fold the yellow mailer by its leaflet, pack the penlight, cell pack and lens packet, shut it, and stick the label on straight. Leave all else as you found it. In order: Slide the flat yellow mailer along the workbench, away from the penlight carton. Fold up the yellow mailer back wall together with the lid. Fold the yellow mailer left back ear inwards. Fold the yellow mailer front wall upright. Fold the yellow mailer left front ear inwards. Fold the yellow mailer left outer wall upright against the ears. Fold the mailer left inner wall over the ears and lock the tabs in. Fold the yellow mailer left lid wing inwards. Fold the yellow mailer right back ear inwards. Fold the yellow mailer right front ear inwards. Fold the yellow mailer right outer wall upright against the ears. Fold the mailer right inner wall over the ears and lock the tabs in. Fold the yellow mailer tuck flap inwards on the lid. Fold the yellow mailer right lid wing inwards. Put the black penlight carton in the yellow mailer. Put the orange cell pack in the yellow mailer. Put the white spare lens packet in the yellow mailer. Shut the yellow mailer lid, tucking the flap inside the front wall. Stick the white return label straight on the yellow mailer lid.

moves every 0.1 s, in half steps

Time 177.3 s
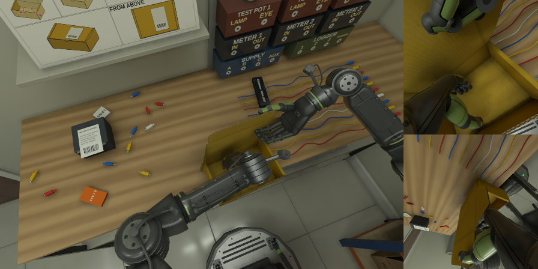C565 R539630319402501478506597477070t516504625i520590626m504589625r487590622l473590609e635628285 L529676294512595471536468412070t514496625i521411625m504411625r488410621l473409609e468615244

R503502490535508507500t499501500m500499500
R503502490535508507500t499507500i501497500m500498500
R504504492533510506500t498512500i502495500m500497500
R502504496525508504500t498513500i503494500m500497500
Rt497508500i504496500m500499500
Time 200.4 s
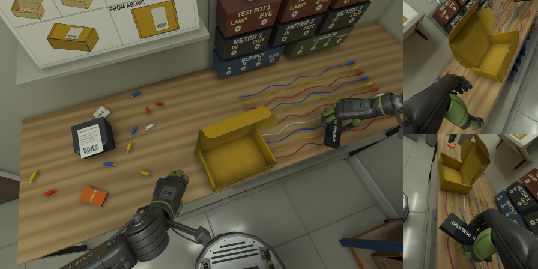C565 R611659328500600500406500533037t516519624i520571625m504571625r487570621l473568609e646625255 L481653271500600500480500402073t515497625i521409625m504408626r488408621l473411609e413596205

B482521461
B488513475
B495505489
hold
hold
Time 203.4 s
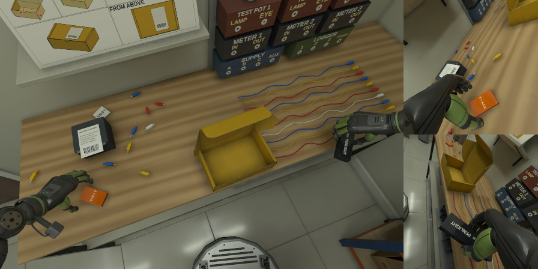C565 R616659319500600500408500539037t515519624i521570625m504571625r487570621l473568609e647625240 L400666275501600500474500404073t515497625i521409625m504409626r488408621l473411609e405594184

hold
hold
hold
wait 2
L503498500
hold
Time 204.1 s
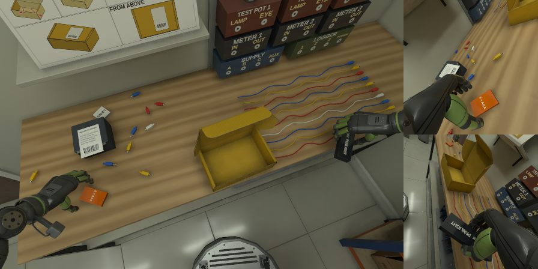C565 R616659319500600500408500539037t515519624i521570625m504571625r487570621l473568609e647625240 L400666275500600500474500404073t515497625i521409625m504409626r488408621l473411609e405594184

hold
hold
L504528499
L508558501
L507562503500502500500
L502548499e500508524
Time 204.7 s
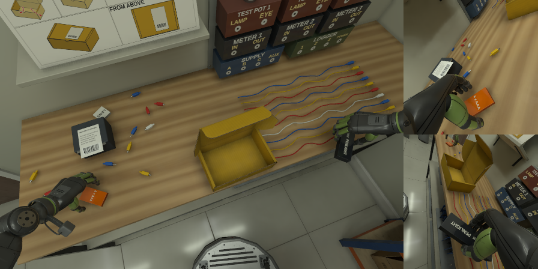C565 R616659319500600500408500539037t515519624i521570625m504571625r487570621l473568609e647625240 L401676276500600500473500404073t515497625i521409625m504409626r488408621l473411609e406596188

L500534497
L502522499
hold
L501514492
hold
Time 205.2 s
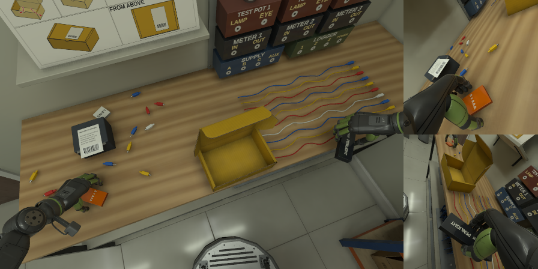C565 R617659318500600500408500539037t515519624i521570625m504571625r487570621l473568609e647625240 L401680277500600501473501404073t515498625i521409625m504410625r488408621l473411609e406597190

Rt502518496r500499500
L500512493t500497500i500506501m500505501r500505500l499504500
L500508493l499504500
L500502493i500505500r500505500l499502500
L500502493t500496500m500505500r500505500l499498499
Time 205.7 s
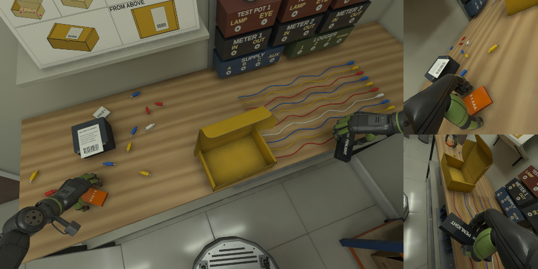C565 R616659319500600500408500539037t516519624i521571625m504571625r487570621l473568609e647625240 L401680277500600501473501404069t515496625i521413626m504411625r488413621l473417611e406597190

Li500503500r500505500l499497498
Lt500496500i500505500m500505500r500505500l499496498
Lt500496500m500505500r500505500l499492498
L501502494t500496500m500505500r500505500
Lt500496500i500505500m500505500r500505500
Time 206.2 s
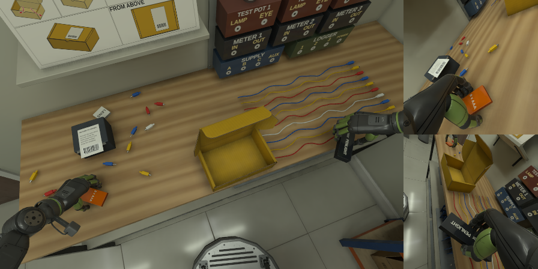C565 R616659319500600500408500539037t516519624i521571625m504571625r487570621l473568609e647625240 L401680276500600501473501404059t515492625i521418625m504418625r488421622l473412610e406596190

Lt500496500m500505500r500505500
Lt500496500i500505500m500505500r499505500
Lt500495500i500505500m500505500r499505500
Li500505500m500505500r500505500
Lt500495500i500505500m500505500r500505500
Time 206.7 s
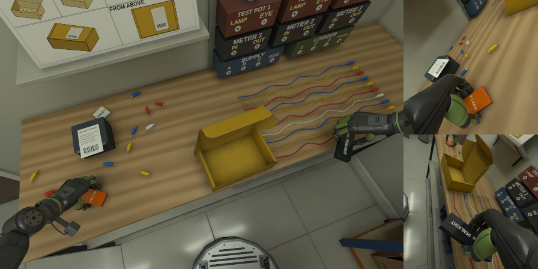C565 R616659319500600500408500539037t516519624i521571625m504571625r487570621l473568609e647625240 L401680276500600501473501404049t515487625i521421626m504425625r487428622l472410609e406596190

Lt501500500i500505500m500505500r501500500
Rt500518496 Li500506500m500505500r500499500
Li500506500m500499500
Lt500499500i500506500m500499500
Li500506500
Li500507500
Li500508500
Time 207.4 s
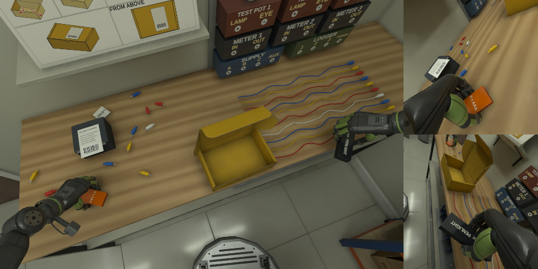C565 R616659319500600500408500539037t515519624i521570625m504571625r487571621l473568609e647625240 L401680277500600501473501404046t515488625i521427626m504428626r487428622l472410609e406596190

Li500509499
Lt500498500i500505499m500501500r500501500
Lt500491499i500507498m500503499
Lt501483498i499509498m500504499r500502499
Lt501480497i499512497m500504499r500503499
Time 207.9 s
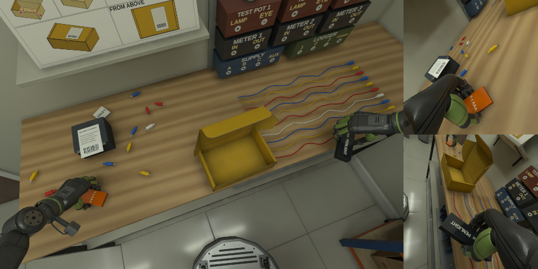C565 R616659319500600500408500539037t515519624i521570625m504571625r487571621l473568609e647625240 L401680277500600501473501404043t515487624i521428626m504429625r487429622l472410609e406596190

L500502493t501482497
L498496494t501481497i500514497m500506498r500502500
L499490496t501482497
L500476497
L502462499
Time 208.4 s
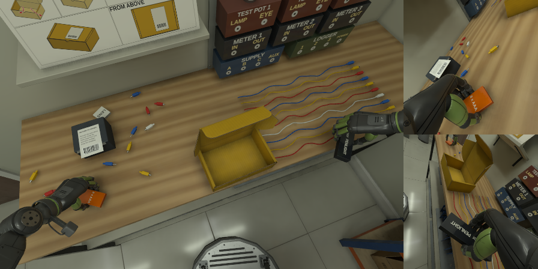C565 R616659319500600500408500539037t515519624i521570625m504571625r487571621l473568609e647625240 L401677276500600500473500404042t515486624i522429626m504429625r487430622l472410609e406596188

L502446499
L502430499
L502422499
R495498496500502500500 L500426497
R461498486500510500500 L502452499
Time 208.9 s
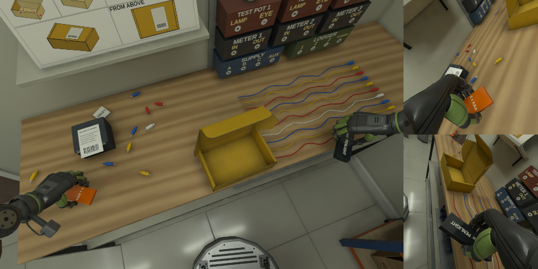C565 R615659318500600500408500540037t515519624i521570625m504571625r487571621l473568609e647625240 L401659276500600500473500404042t515486624i522429626m504429625r487430622l472410609e405593183

R423498474500520500500 L500482500
R405498469500526500500
R402496469501526502500
R404496468501526502500
R405496469500526500500
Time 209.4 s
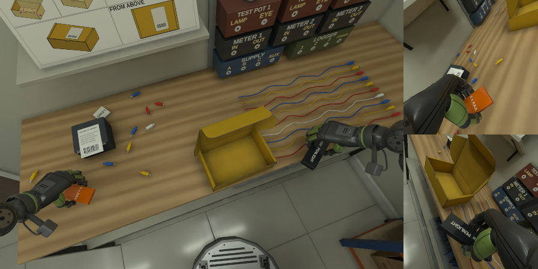C565 R588658310500600500421501561037t515519624i521570625m504571625r487571621l473568609e646632236 L401659276500600500473500404042t515486624i522429626m504429625r487430622l472410609e405592182

R405498469500524500500
R405496469501524502500
R406496468501526502500
R406498468500526500500
R405496469500526500500
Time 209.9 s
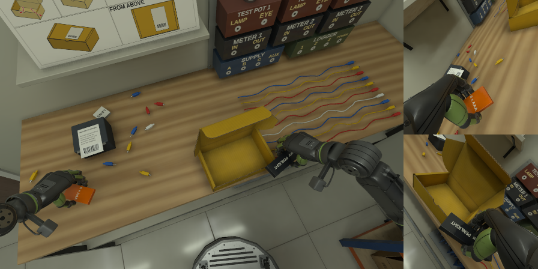C565 R564658303500600500436500576037t515519624i521570625m504571625r487571621l473568609e634639240 L401659276500600500473500404042t515486624i522429626m504429625r487430622l472410609e405592183

R405496469501526502500
R406496468501526502500
R406496468500524500500
R406496468500524500500
R413496471500524500500
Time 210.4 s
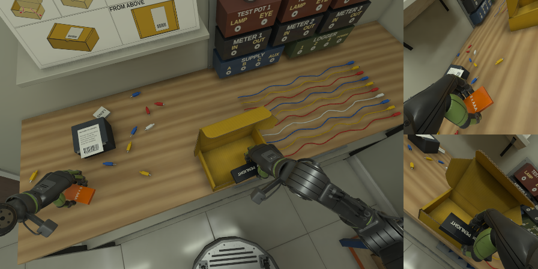C565 R535658294500600500458500591037t515519624i521570625m504571625r487571621l473568609e611645247 L401659276500600500473500404042t515486624i522429626m504429625r487430622l472410609e405592182

R447498481502514499500
R485498493
hold
hold
hold
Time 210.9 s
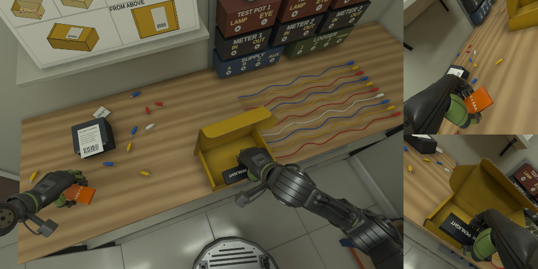C565 R531658292501600500462500592037t515519624i521570625m504571625r487571621l473568609e604646248 L401659276500600500473500404042t515486624i522429626m504429625r487430622l472410609e405592182

hold
hold
Ri500489498r500498500l499499500
R503498498
hold
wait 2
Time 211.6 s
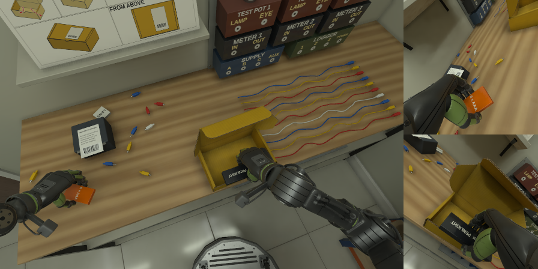C565 R530658292501600500462500592037t515519624i521571626m504571625r487570622l472567609e604646248 L401659276500600500473500404042t515486624i522429626m504429625r487430622l472410609e405592182

R487514536500502500500
R474534570500504500500
R477552558r500497499l501499500
R489562530
R496568512501500502500
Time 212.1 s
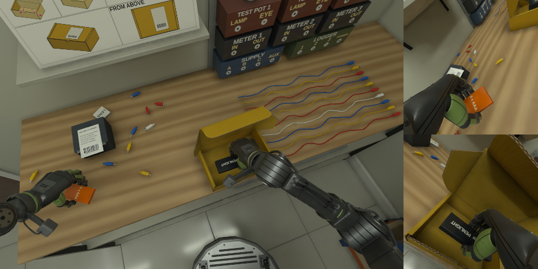C565 R526669304501600500463501593037t515519624i521571626m504571625r487570621l472567609e599646249 L401659276500600500473500404042t515486624i522429626m504429625r487430622l472410609e405592182

R501566504
R501550502
R502534499
R502516499
hold
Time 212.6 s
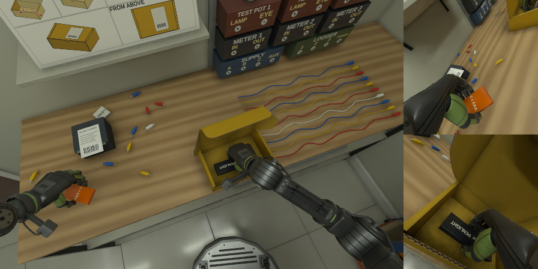C565 R525680305500600500463500593037t515519624i521570626m504570625r487570621l472567609e600650245 L401659276500600500473500404042t515486624i522429626m504429625r487430622l472410609e405592182

hold
Rt501514498i500493499m500498500r500499500
Rt500505500i500498500m500499500
Rt500499500i500501500m500501500r500501500l500501500
Rt500497500i500503500m500503500r500503500l500504500
Rt500496500i500506500m500505500r500506500l500505500
Rt500490500i500515500m500511500r500512500l500515500
Rt500490500i500517500l501513500
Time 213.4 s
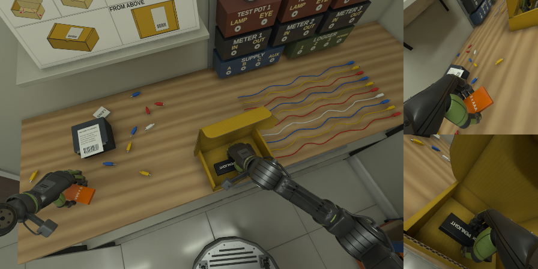C565 R525680305500600500463500593046t515514624i521574625m504577625r487577622l472574609e600650245 L401659276500600500473500404042t515486624i522429626m504429625r487430622l472410609e405592183

Rt500490499i500516499r500507500
Ri500511499l500505500
R503504498m500501500
Rt500504501i500498501m500500501 Li499512497m501505499r501503499
Rt500515500i500490501m500498500
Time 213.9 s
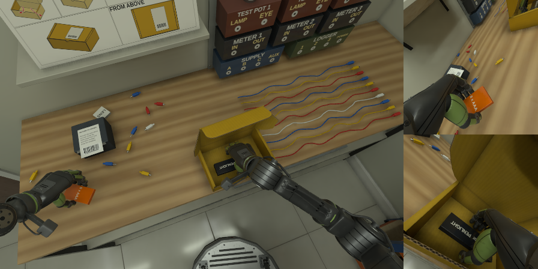C565 R525680305500600500463500593065t515506624i521591624m504581625r487583622l472586609e600650245 L401659276500600500473500404042t515486624i522429626m504429625r487430622l472410609e405592183

Rt501527498i500483500m500495500
Rt502535493i500480498m500492498
R503502498t502524495i500485498m500492499r500493500l500495500
R502488496t500509498i500489499m500491499r500488500l500487500 Lr500501500
R504470495t499499501i500494500m500494500
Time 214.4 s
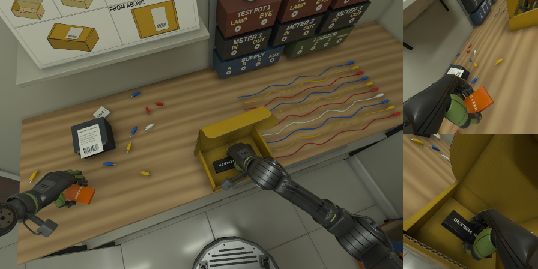C565 R525680305500600500463500593037t516526623i521578625m504577625r487577622l472580610e600649245 L401659276500600500473500404042t516486624i521429626m505429625r488430621l472410609e405592183

R504444495t499492501i500499500m500497500r500497500
R505428489i500502500
R508420480e502476523
R512426469t500493500i500506500m500508500r501509500l500512500e508478521
R521446451t500492500l501511500e525482514
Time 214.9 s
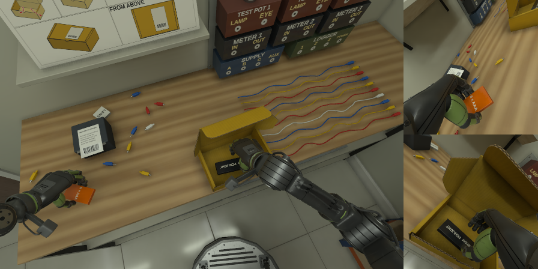C565 R527662301500600500463500593046t515517624i521579625m504576625r487576622l472576610e601645250 L401659276500600500473500404042t516486624i521429626m505429625r488430621l472410609e405592182

R528468439e535490505
R520486456r500503500l500503499e522496499
hold
hold
R502498499l500501500
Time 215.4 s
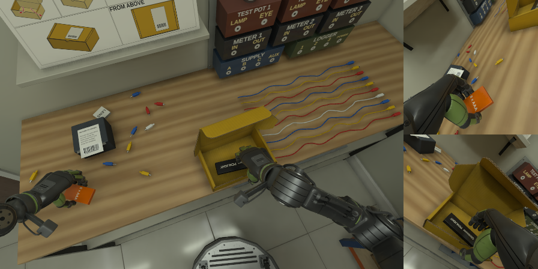C565 R530658292500600500463500593057t515510624i521582625m504583625r488584622l472585609e606644250 L401659276500600500473500404042t516486624i521429626m505429625r488430621l472410609e405592182

R504496499 L510496497500498500500
R522496504 L548490495501494502500
R540496511500498500500 L590486495501488502500
R548496513500496500500 L609484494500486500500
R548496513500496500500 L609486494499486498500
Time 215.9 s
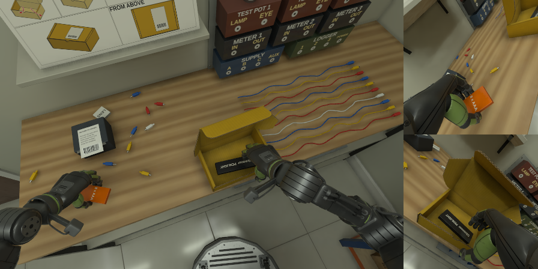C565 R537657294500600500462500592058t515510624i521582625m504583625r488584622l472586609e611643249 L417657275499600500480500402042t516486624i521429626m505429625r488430621l472410609e405592179

R546496514500496500500 L607488495500484497500
R545494515500496500500 L605488497502484499500
R544496513500496500500 L607486495500486500500
R546496514501496502500 L606486494499486498500
R548496513501496502500 L605488497499484498500e504504561
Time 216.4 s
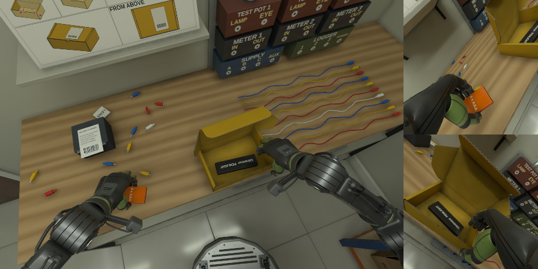C565 R549657299500600500458500591058t515510624i521582625m504583625r488584622l472586609e622641247 L446654274500600500494500400042t516486624i521429626m505429625r488430621l472410609e405593186

R546494514500496500500 L608490500500484500500e507502579
R546494514 L607490505500486500500
R546496514500496500500 L605494509500486500500
R546494514500496500500 L605496514500486500500
R545496512500496500500 L604502519499486498500
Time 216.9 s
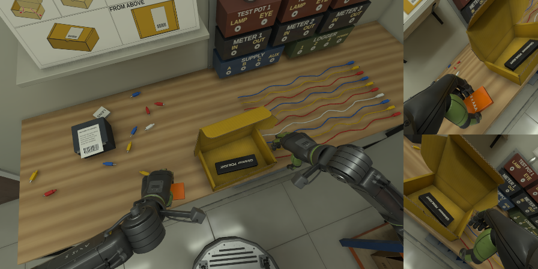C565 R562656303500600500455500589058t515510624i521583625m504583625r488584622l472586609e632638243 L474653277500600500508500400042t516486624i521429626m505429625r488430621l472410609e411596212

R545496512 L603502525500486500500e566514620
R546496514498496501500 L602504526500486500500
R546496514 L603504528500488500500
R545494512500496500500 L601504529500488500500
R545494512 L600504527500486500500e599514582
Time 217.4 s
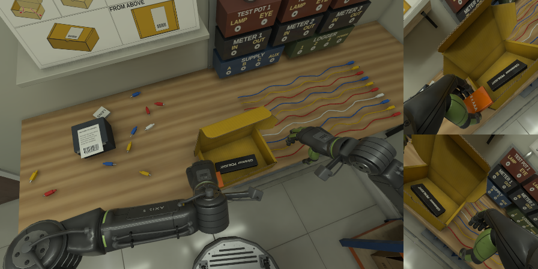C565 R574655307500600500452500588058t515510624i521583625m504583625r488584622l472586609e639635240 L503655285500600500521500402042t516486624i521429626m505429625r488430621l472410609e434601242

R545494512500496500500 L600504527500486500500e604510571
R544494513 L600504527503488500500e609510560
R544496513500496500500 L600504527502488499500
R542494512502496499500 L597504527500488500500
R540494511 L591502524500488500500
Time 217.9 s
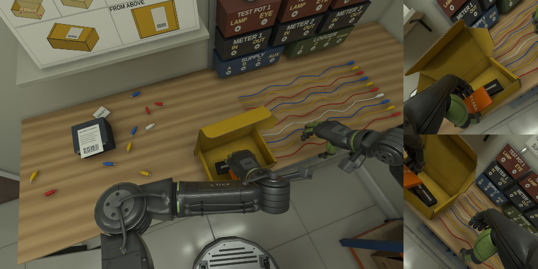C565 R587654311500600500449500586058t515510624i521583625m504583625r488584622l472586609e646631237 L531657293500600499533500406042t516486624i521429626m505429625r488430621l472410609e464605258

R523496505500498500500 L554500513
L514498502502498499500
L496498498
hold
R499498498
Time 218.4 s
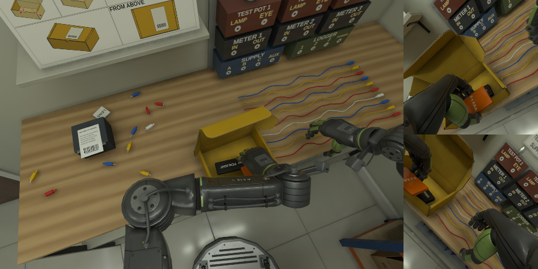C565 R590654312500600500448500585058t515510624i521583625m504583625r488584622l472586609e647630236 L538657295500600500537500407042t516486624i521429626m505429625r488430621l472410609e472606259

hold
L499498498
L496498498
hold
hold
